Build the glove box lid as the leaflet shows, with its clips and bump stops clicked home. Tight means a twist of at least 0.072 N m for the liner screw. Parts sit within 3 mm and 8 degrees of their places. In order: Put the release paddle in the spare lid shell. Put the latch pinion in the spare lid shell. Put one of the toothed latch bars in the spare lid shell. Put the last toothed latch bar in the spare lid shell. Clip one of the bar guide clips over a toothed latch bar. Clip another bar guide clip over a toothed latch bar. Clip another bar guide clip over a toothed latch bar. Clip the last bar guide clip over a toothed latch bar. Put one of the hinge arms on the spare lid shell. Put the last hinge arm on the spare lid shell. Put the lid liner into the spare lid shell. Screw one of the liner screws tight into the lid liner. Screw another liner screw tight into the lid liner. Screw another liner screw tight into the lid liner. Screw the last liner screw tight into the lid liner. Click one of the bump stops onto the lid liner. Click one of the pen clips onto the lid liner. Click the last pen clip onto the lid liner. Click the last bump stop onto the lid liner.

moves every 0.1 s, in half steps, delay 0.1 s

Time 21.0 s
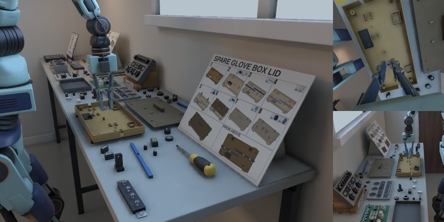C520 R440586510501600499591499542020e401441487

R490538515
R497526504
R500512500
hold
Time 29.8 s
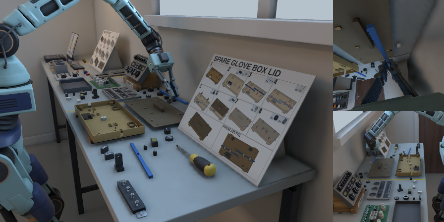C520 R501581530535571438588499548009e428470528

R396500431e464442470
R396500431498504502500
R394502428498506502500
R396502429
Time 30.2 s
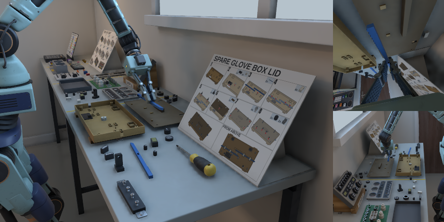C520 R477581515533570437589499546009e419458523

R398500431500504502500
R396500431
R394500428500504500500
R394500426
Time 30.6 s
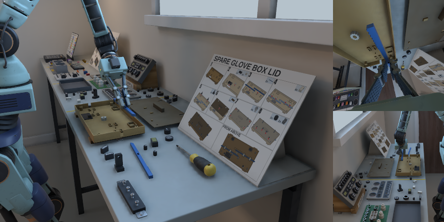C520 R455581500532571437589499545009e410449519

R411502435500504502500
R476504474
R544508513
R565522527e545530509
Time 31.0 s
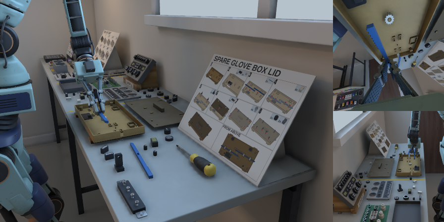C520 R443582490531571437590499543009e408448518

R549534522e548536516
R524532512500498498500e534530518
R507524505
R500512502
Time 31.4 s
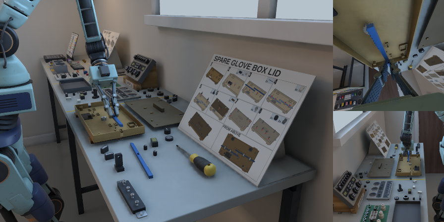C520 R452588494531571436590500543009e416454521

R500504500
hold
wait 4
R500502502
R500504502
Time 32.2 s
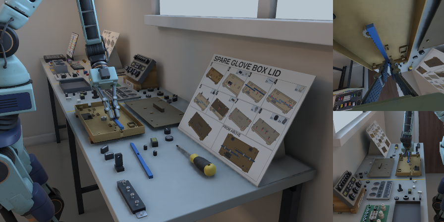C520 R452589494531571436590499543009e416454521

R500506500
R500506500498500500500
R500510500
R500510500
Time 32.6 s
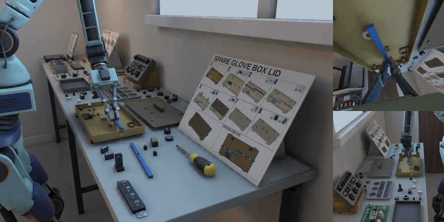C520 R452591494531570436590500543009e418456522

R500506500
R500502500
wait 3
R502502500
R504506503500504500500
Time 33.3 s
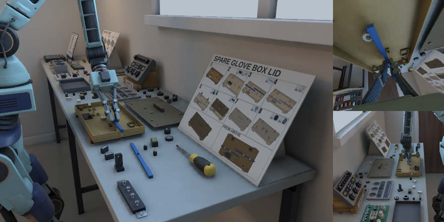C520 R452592494531570436590500543009e418457523

R504510503
R502510500500502502500
R500508500
R496506499502496500500
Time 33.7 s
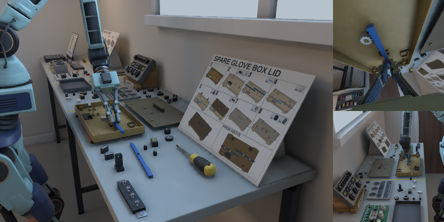C520 R452594494529570435591501541009e420459524

R496506499
R498506500
R500510500
R500510500
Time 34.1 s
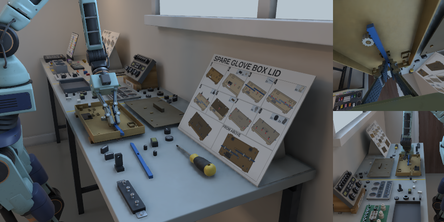C520 R452595494530571436590500543009e421460524

R500508500
hold
hold
R500500500
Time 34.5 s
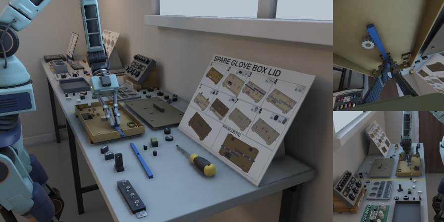C520 R452596494530571436590500543009e421460525

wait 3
R500500500500500500510
R500500500500500500507
hold
hold
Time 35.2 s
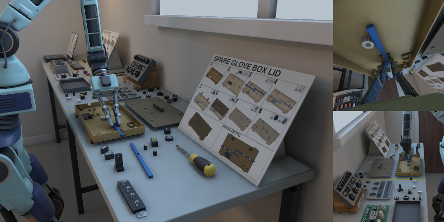C520 R452596494530571436590500543016e421460525

hold
hold
R500494500
R498484498
R501468496504500501500
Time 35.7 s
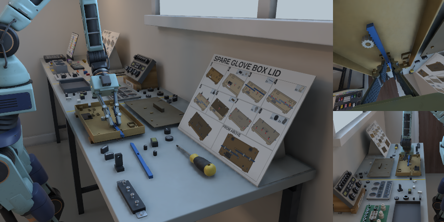C520 R452594494530571436590500543016e420459524

R503452492508500503500
R515444472515502508500
R528448450522504512506
R543464424530504515500
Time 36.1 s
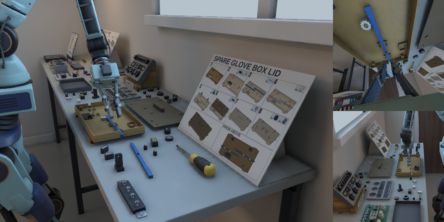C520 R455584488525579444591500542017e410447509

R549482411536504516500
R551494409536504516500
R550498415536504514500
R548500416534504514500
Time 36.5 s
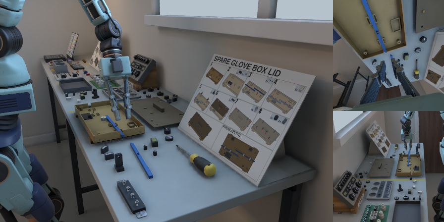C520 R465581469513594467593500538022e407443488

R546502414534504514500
R546508414532502513500
R541520419531502511500
R535534435525502508500
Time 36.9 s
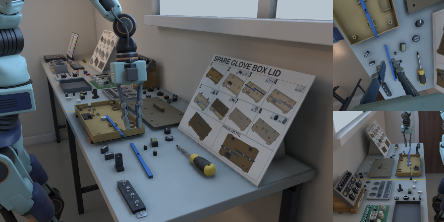C520 R475583451503600491594501535022e412451464

R521544459517502505500
R509544481510502504500
R503532496
R500520500
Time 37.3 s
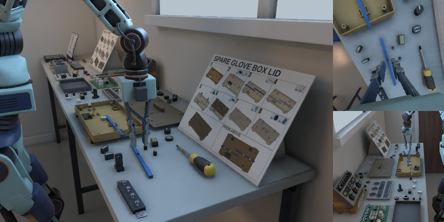C520 R478592445499600501594501534022e417460454

hold
R500502500
hold
hold
hold
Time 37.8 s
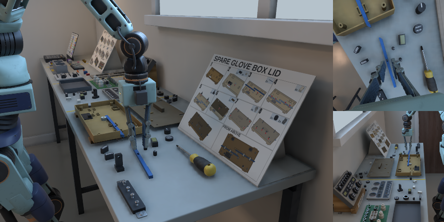C520 R478593445500600500594500534022e417460454

R498504500
R498508500
R494516501
R492522501
R492524499
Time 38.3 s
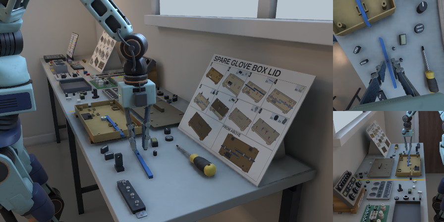C520 R477596445500600500594500534022e418461453

R496524499
R500518500
R500512500
hold
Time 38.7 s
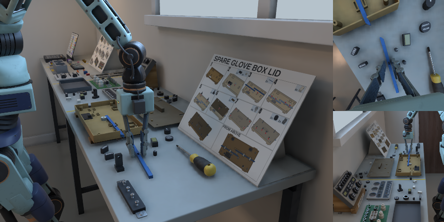C520 R476600445500600500594500534022e420463453

hold
hold
R500500500500498500478
hold
hold
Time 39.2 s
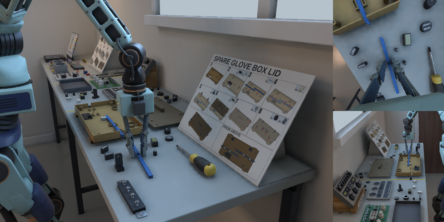C520 R476601445500600500594500535020e420463453

hold
hold
hold
hold
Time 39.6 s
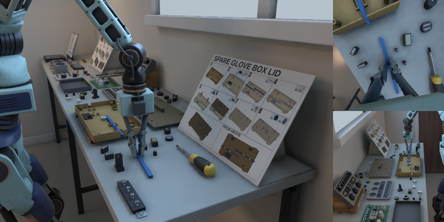C520 R476601445500600500594500535010e420463453

hold
R500490500
R500480500
R500460502
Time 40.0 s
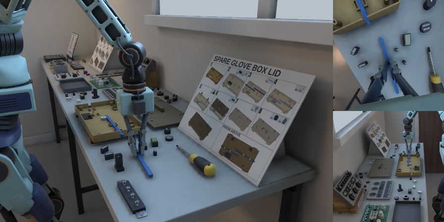C520 R476599445500600500594500535009e419462453

R497444508
R483434528
R469434552500498500500
R453452578
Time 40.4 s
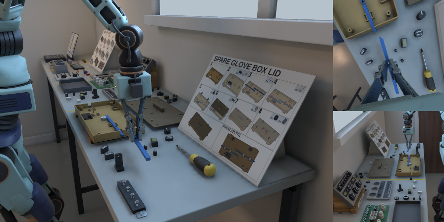C520 R473585451500600500594500535009e411453459

R440478596500496502500
R437494603
R437498603502498502500
R437500603502496500500
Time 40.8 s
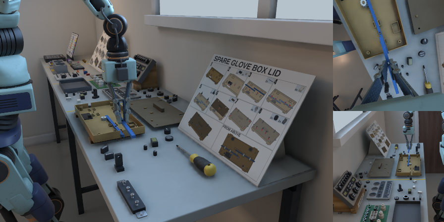C520 R460582473500600499593500537009e404444471

R437502605502496500500
R437500603502496502500
R437500605502496502500
R437500605502496502500
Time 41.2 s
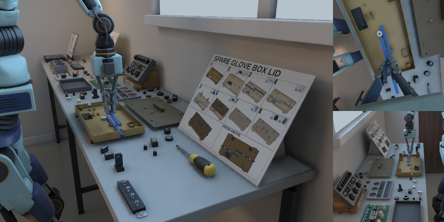C520 R446582496500600499592500540009e398439482

R437500605
R437500603502496500500
R439502604
R442504600502498502500
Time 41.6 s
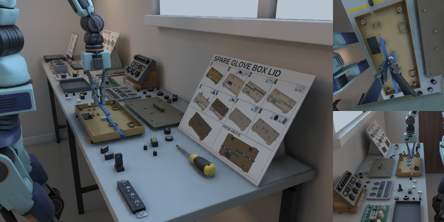C520 R432582519501600499591500542009e394437493

R447510589502498502500
R461522567
R475530545
R489530520
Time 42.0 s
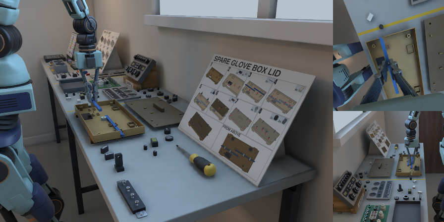C520 R423586534500600499590500543009e397439501

R497524506e529512507
R500512500500498500500
hold
R500500500500500500500
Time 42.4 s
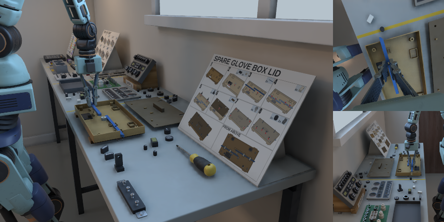C520 R423589535500600500590500544009e401441502

R500500500
hold
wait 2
R502502500
hold
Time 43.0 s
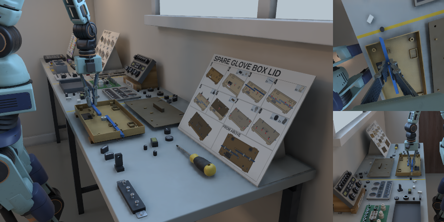C520 R423589535500600500590500543009e402441502

R502504502
R502506502
R502510500
R500510500
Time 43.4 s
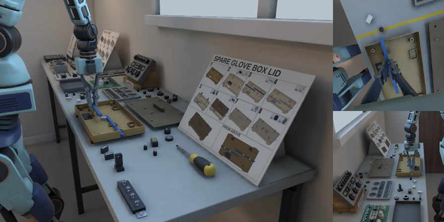C520 R423591535500600500590501544009e403442503

R500506500
R500502500500500498500
hold
hold
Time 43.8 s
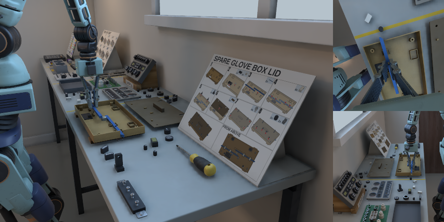C520 R423592535500600500590500543009e404442504

R500500500
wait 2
R498502500
R496506497500504500500
R496510497
R498510500500502500500
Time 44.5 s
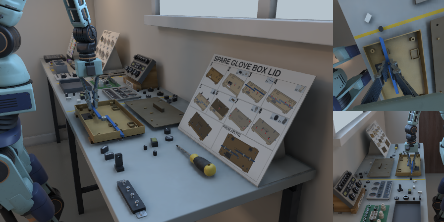C520 R423593535500600500591500542009e404443505

R502508500500500500500
R504506503500496500500
R504506503
R502508500500498500500
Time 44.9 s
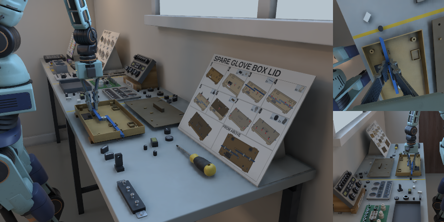C520 R423595535500600500590500543009e406444506

R500508500
R500500500
hold
hold
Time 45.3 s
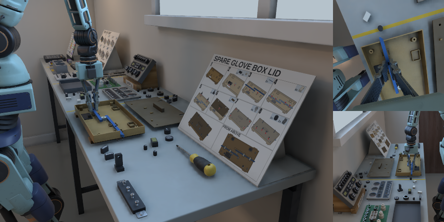C520 R423595535500600500590500543009e406444506

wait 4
R498502500
R498504500
R498504498498500498500
R498502500
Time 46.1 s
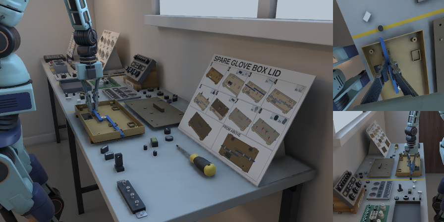C520 R423596535500600500590500544009e406444507

R498500500500500500500
R500500500
hold
R502500500
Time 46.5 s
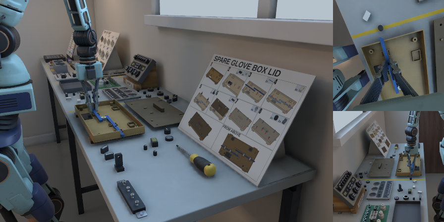C520 R423596535501600500590499544009e406444507

hold
R504500503
R502500502
R500500500
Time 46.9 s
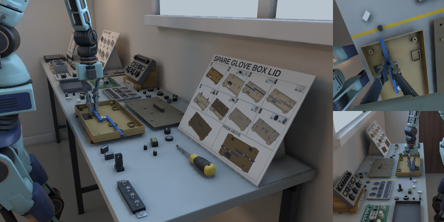C520 R423596535501600500590500544009e407444507

R498502500
R498506500
hold
R500502500
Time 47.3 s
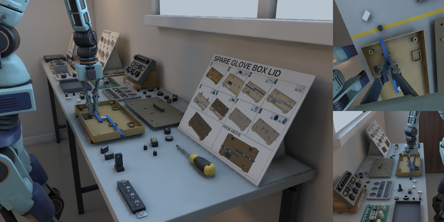C520 R423596535501600500590499544009e407444508

hold
hold
R500500500500500500510
R500500500500500500507
hold
